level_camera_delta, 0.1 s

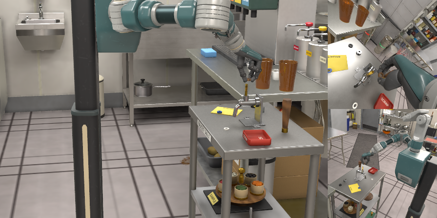R 314 467 1897, 3 100 2, 92 -4 38, 9, tips 14 35 123, 25 58 125, 8 60 125, -10 43 56, -22 42 51. Base. Camera 652, 0 30 96, 100 -1 0

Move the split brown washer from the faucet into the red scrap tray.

R502503449500510500491t501518494i497491497m498488495r500500500l501499500 B500500500
